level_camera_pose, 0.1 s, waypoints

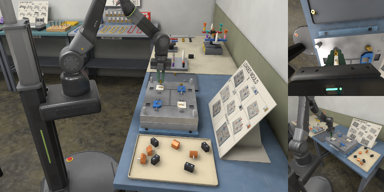R 82 572 1196, 0 100 0, 99 0 -13, 12. Base. Camera 687, -1 49 87, 100 2 0
R520643549500600500599500487012 B500500500

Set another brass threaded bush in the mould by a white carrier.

R520647549500600500599500487000
